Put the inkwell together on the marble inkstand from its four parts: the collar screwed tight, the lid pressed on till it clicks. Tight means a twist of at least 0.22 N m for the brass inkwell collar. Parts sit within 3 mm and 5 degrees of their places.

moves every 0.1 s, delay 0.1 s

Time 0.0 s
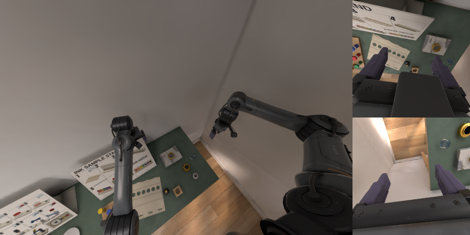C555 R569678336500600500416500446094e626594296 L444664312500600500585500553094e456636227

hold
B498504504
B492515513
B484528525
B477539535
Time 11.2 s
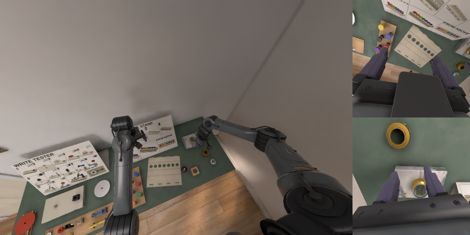C555 R547723338500600500416500446052e602619302 L443662315500600500584500554094e455634229

R532507465
R532507464
R531511465
R529514468
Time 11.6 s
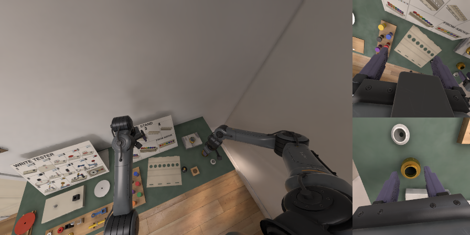C555 R561726322500600500416500446052e617614295 L443662315500600500584500554094e455634229

R521514476
R513512485
R506506494
R502502498
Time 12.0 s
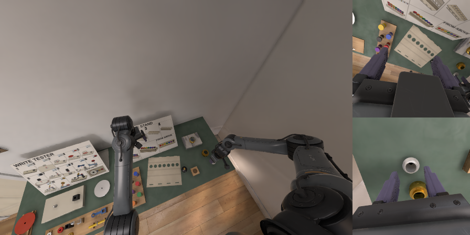C555 R571732311500600500416500446052e623611290 L443662315500600500584500554094e455634230

hold
hold
R499509499
R499516499
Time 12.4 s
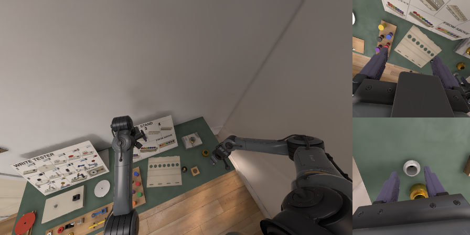C555 R572733311500600500416500446052e623611290 L443662315500600500584500554094e455634229

R499515499
R500510501
hold
R500501500
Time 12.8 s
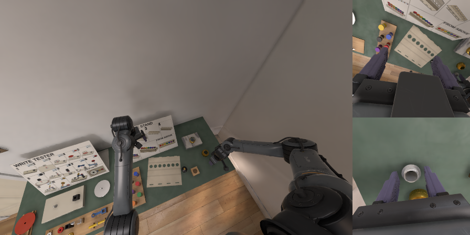C555 R572738311500600500416500446052e621616289 L443662315500600500584500554094e455634229

R500500499500500500472
hold
R500500500
hold
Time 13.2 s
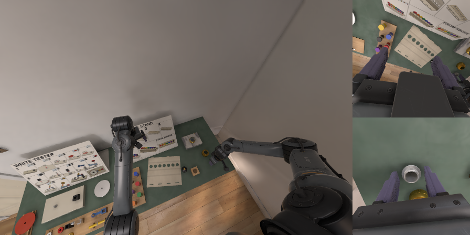C555 R572738310500600500416500446052e621616289 L443662315500600500584500554094e455634229

hold
hold
hold
hold
R500500500500500500492
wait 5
R500486500
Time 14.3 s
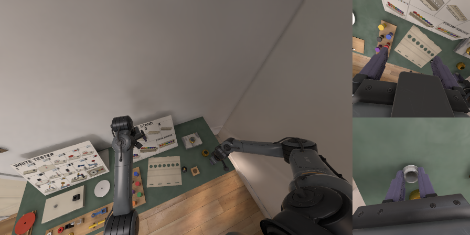C555 R572739310500600500416500446029e621616289 L443662315500600500584500554094e455634229

R499471501e510480507
R495461508
R487459515
R477472526
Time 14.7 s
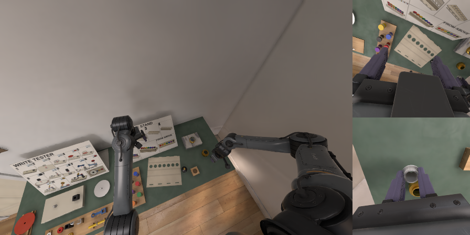C555 R570725313500600500416500446029e624609291 L443662315500600500584500554094e455634229

R469488536
R463496540
R463497540
R465497540
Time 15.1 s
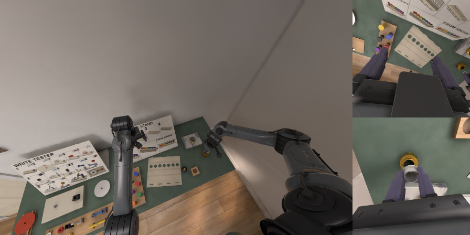C555 R556719328500600500416500446029e615613297 L442662315500600500584500554094e455634230

R465498541
R464498541
R465499538
R473500529
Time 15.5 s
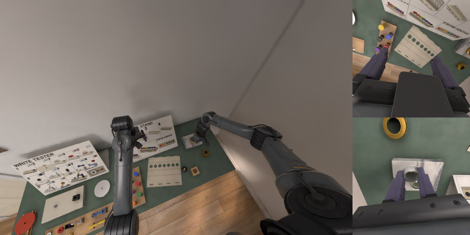C555 R540718346500600499416500446029e596619304 L443662315500600500584500554094e455634230

R483502519
R493502510
hold
hold
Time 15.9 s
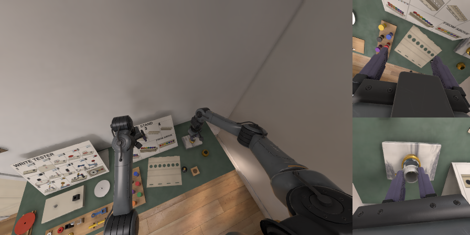C555 R533719353500600500416500446029e583620308 L443662315500600500584500554094e455634230

hold
R500508500
R500515500
R500515499
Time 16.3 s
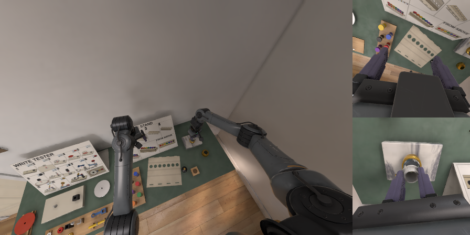C555 R533721353500600500416500446029e582620308 L443662315500600500584500554094e455634229

R500510500501500500500
R500507500
R500505500500500500515
hold
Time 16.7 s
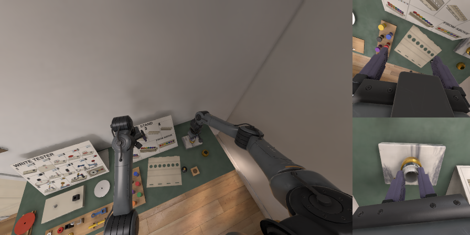C555 R533726353500600500416500446029e580622307 L443662315500600500584500554094e455634230

hold
hold
hold
hold
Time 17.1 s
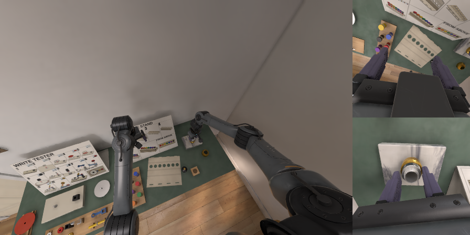C555 R533726353500600500416500446044e580622307 L443662315500600500584500554094e455634230

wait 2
R501492499500481500530e506491505
R503484497500462500500e514485508
R510483491500456500500e523484505
R516488483500455500500
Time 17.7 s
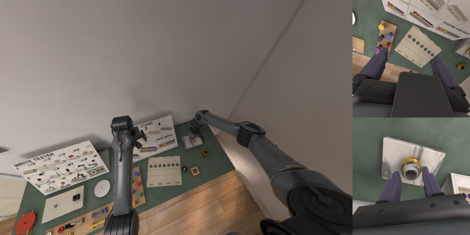C555 R534722353500600501434500425049e583619309 L442662315500600500584500554094e455634230

R520497479500455500500
R522505478499456500500
R522508478499456500500
R522508478500456500500
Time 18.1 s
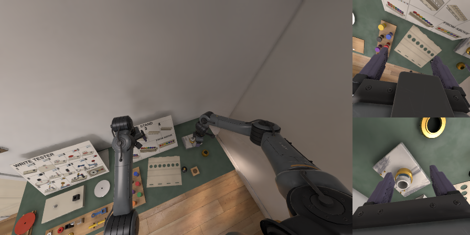C555 R542721344500600500498500400074e595614308 L443662315500600500584500554094e455634229

R522509478500456500500
R521510478500455500500
R520512479500455500500
R519514481500456500500
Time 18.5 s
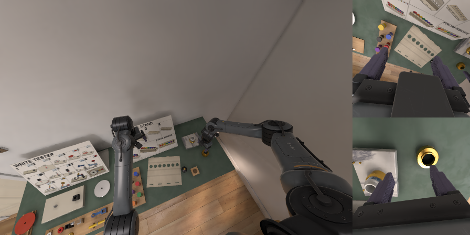C555 R552725335500600500562500421074e604610306 L443662315500600500584500554094e455634229

R515513486500456500500
R509510491500458500500e501495503
R503505496500475500500
R501501500500492500500
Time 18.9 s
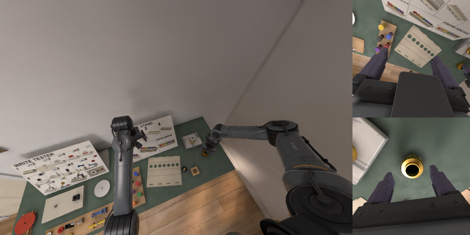C555 R559730328500600500597500477074e607608306 L443662315500600500584500554094e455634230

hold
hold
R499516500
R499530500
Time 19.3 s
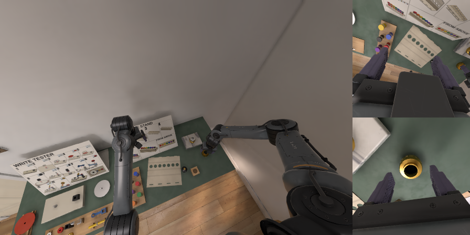C555 R559730328500600500599500484074e607607306 L443662315500600500584500554094e455634230

R499528498
R500518499
R501509501
hold
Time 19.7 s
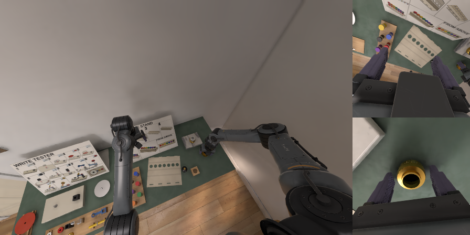C555 R559741328500600500599500484074e601614305 L443662315500600500584500554094e455634230

hold
R500499500500500500472
hold
R500500500
hold
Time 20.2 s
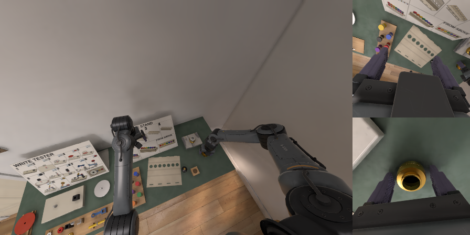C555 R559742328500600500599500484074e601615305 L443662315500600500584500554094e455634230

hold
hold
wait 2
R500489500500481500500
R500477500500462500500
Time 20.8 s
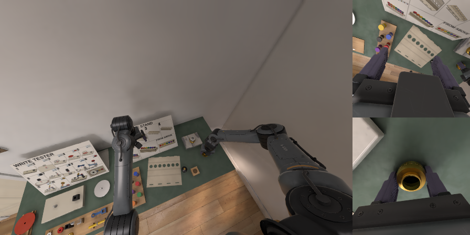C555 R559742328500600500599500484055e601615305 L443662315500600500584500554094e455634230

R500467502500456500500
R499462502500455500500
R494463506500455500500
R487468513499456500500
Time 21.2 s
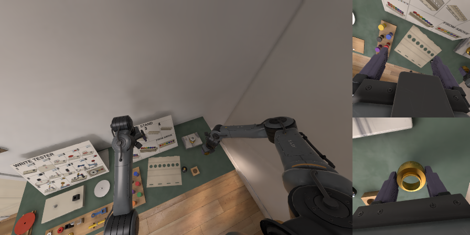C555 R558729328500600501589500546055e606604308 L443662315500600500584500554094e455634230

R478480521499456500500
R472491527500455500500e470496516
R471497529500455499500
R471498530501456500500
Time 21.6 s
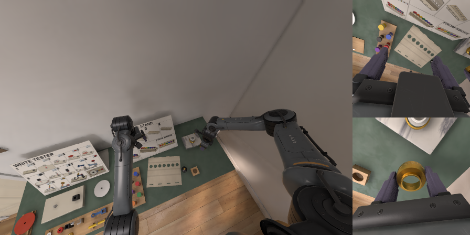C555 R550719336500600500539500592055e600599314 L443662315500600500584500554094e455634229

R471500530500456500500
R473500528500456500500
R478500522500456500500
R486501514501459500500
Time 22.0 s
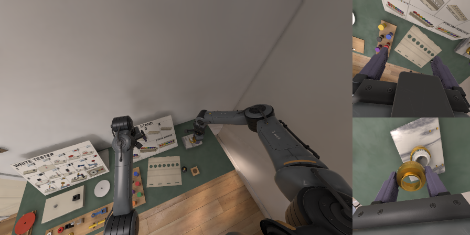C555 R537719349500600500472500596055e583599319 L442662315500600500584500554094e455634229

R493501507501474500500
hold
R501500500500499500500
hold
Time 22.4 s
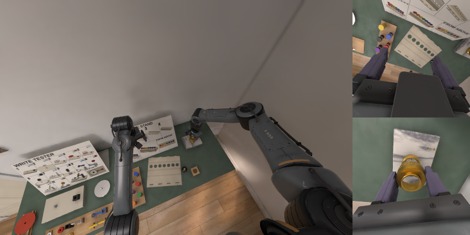C555 R533720353500600500437500578055e576599320 L443662315500600500584500554094e455634229

R500502499
R500510499
R500519499
R500518500
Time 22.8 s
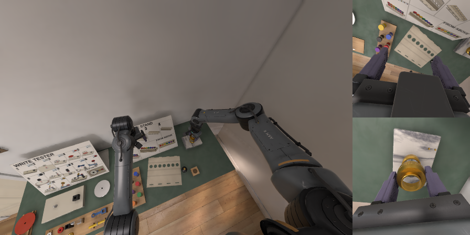C555 R533722353500600500437500578055e575600320 L443662315500600500584500554094e455634229

R499513500
R500509501
R500507500
R500506500
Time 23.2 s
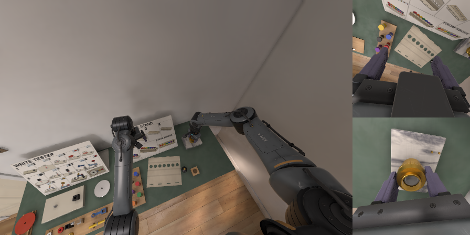C555 R533728353500600500437500578055e571604318 L443662315500600500584500554094e455634229

R500505500
R500503500
hold
hold
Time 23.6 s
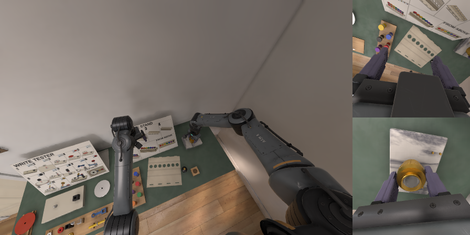C555 R533730353500600500437500578055e570606318 L443662315500600500584500554094e455634229

R500502500500525500500
R500502500500549500500
R500502500500557500500
R500502499500559500500
